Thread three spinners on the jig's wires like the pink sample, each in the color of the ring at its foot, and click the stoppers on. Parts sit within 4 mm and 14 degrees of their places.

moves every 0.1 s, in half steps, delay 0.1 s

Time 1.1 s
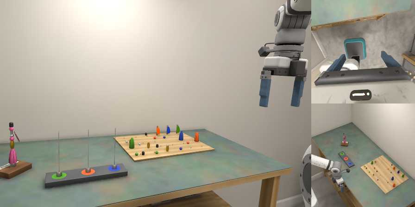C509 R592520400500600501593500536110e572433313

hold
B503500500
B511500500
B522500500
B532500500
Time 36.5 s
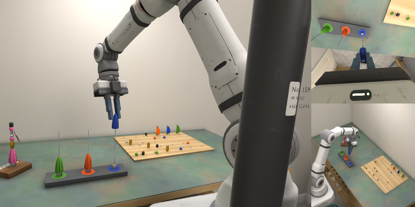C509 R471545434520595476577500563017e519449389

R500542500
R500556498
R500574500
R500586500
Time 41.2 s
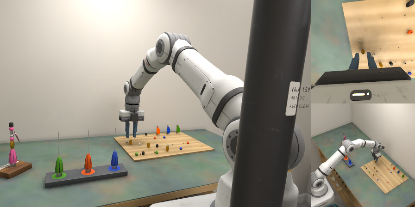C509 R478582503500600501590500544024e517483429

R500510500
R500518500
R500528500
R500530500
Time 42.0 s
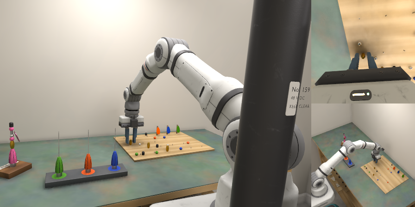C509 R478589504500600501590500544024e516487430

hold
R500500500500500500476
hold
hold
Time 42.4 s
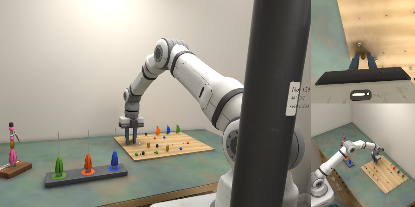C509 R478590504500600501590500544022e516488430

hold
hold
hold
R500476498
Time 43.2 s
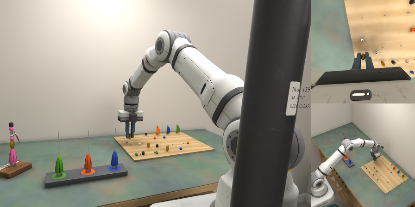C509 R476580500499600501590500544012e517482427

R457450413
R453460407
R451462405
R451462405
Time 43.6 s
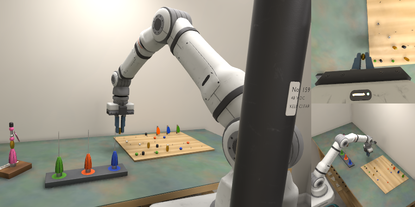C509 R466570481499600501590500544012e514469415

R453462407
R453462407
R451462407
R451462407
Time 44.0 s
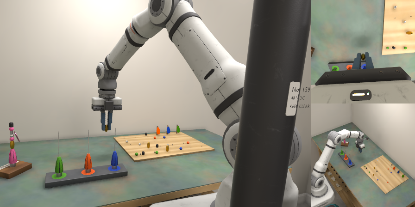C509 R456562461499600501590500544012e512460402

R451462407
R453462407
R453462407
R451464407
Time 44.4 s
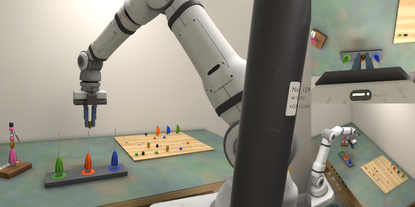C509 R445554442499600501590500544012e510454391

R451464407
R453466409
R457472415
R467492436
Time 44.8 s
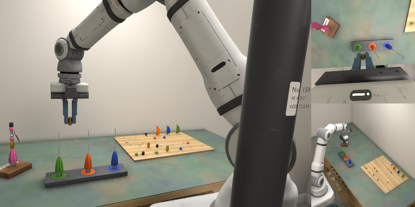C509 R434547422499600501590500544012e509450380

R479512460
R490514484
hold
R500500500
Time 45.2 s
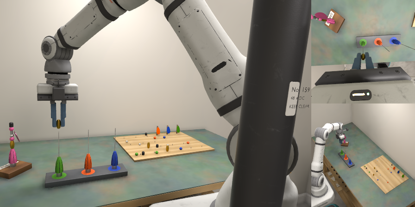C509 R430548415499600500590500544012e506450377

R502500500
hold
R500506500
R500512500
R500516500
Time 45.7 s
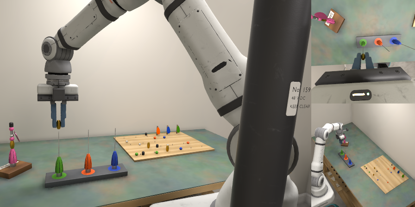C509 R430549415499600500590501544012e506450377

R500516500
R500520500
R500526498
R500536498
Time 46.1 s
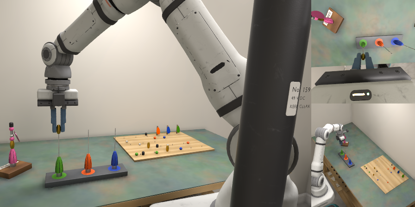C509 R430553415499600500590500544012e505452377

R500548500
R500560500
R500566500
R500552500
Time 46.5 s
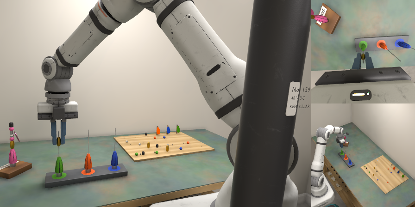C509 R430564415499600500590500544012e501455379

R502534500
R502518500
R500512500
hold
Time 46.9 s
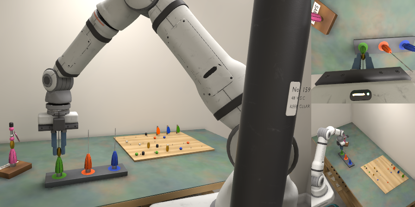C509 R430571415499600500590501544012e498457381

hold
hold
hold
R500500500500500500512
hold
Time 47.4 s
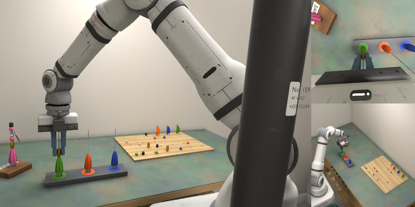C509 R430571415499600500590501544012e498458381

hold
hold
hold
hold
R500478500
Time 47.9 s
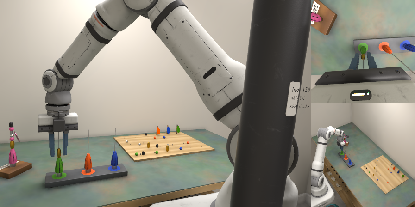C509 R430571415499600500590501544024e498458381

R500452500
R502424500
R502408500
R500396502
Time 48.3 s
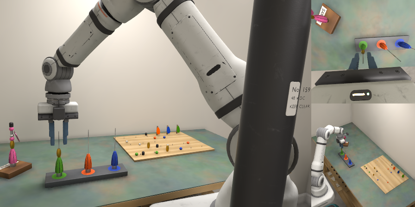C509 R430560415499600500590501544024e501455379

R506398508
R526424532
R549458559
R563494575
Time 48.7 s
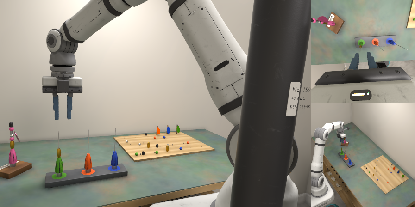C509 R434541419499600501590501544024e509449377

R565518579
R565532577
R567536579
R567538579
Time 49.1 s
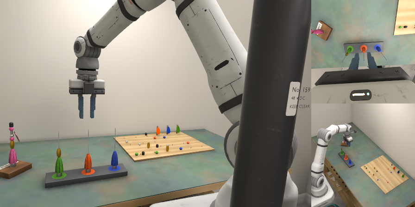C509 R448545436499600500590501544024e515448383

R565536577
R565536577
R565536577
R565536577
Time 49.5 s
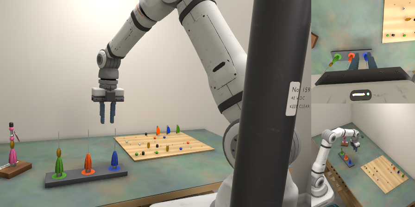C509 R462553452499600500590501544024e518450391

R565536577
R565536579
R565536579
R565536577
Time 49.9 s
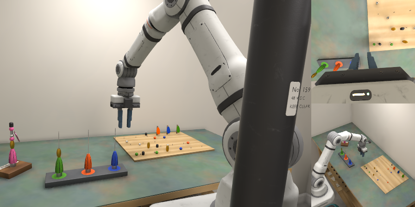C509 R477561469499600500590501544024e522454401

R565536577
R565536577
R563538577
R559546571
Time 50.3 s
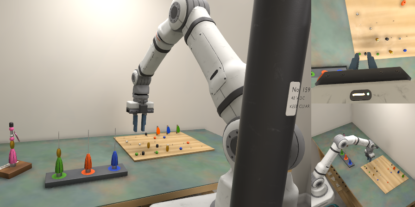C509 R491569485499600500590500544024e526461413

R551554559
R533554538
R514544518
R504524506
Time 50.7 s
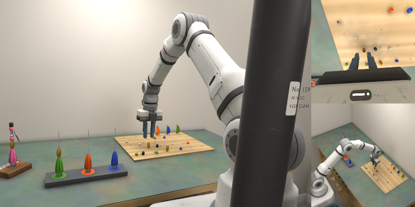C509 R500580496500600500590500544024e529469423

R502508500
hold
hold
hold
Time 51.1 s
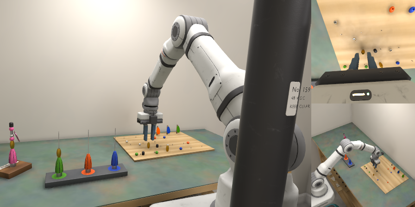C509 R500582496500600501590500544024e529471424

R500500500
R500504500
R500512500
R500522500
R500530500
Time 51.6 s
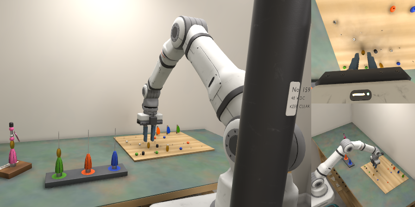C509 R500584496500600501590500544024e528472425

R500530500
R500522500
R500512500
R500506500
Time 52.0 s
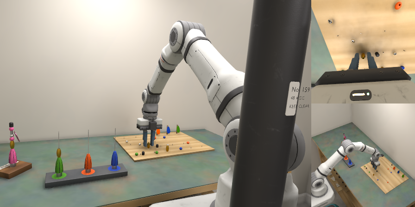C509 R500589496500600501590500544024e528474427

R500504498
hold
hold
R502500500500500500476
hold
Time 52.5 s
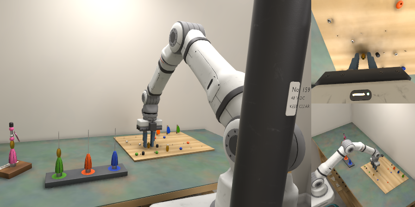C509 R500590496500600501590500544024e527475427

hold
hold
hold
hold
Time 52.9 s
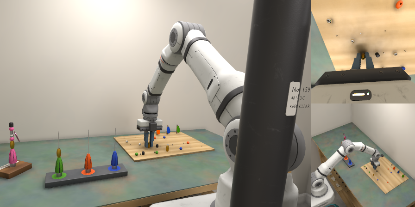C509 R500590496500600501590500544013e528475427

hold
hold
R498476500
R496452494
R484434474
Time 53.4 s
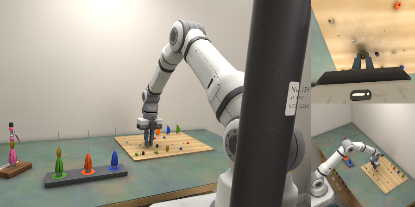C509 R500587496500600501590500544012e528474427

R469430450
R455436431
R447446419
R443454415
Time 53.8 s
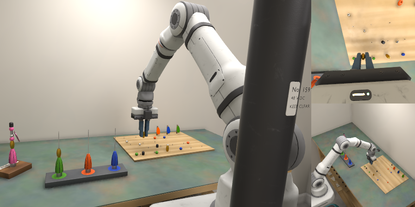C509 R493573485500600501590500544012e527464417

R443456415
R443458413
R443458413
R443458413
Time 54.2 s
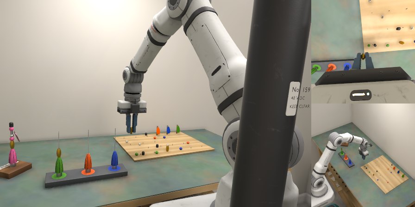C509 R480564467500600501590500544012e524455404

R445458415
R445458413
R443456415
R443458413
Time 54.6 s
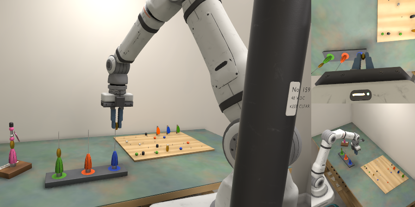C509 R468555448500600501590500544012e522448391

R443458415
R443460417
R447468421
R461490441
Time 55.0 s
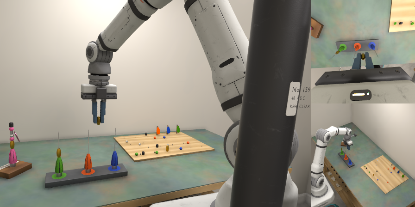C509 R455547430499600501590500544012e521444381

R478510464
R490514486
hold
hold
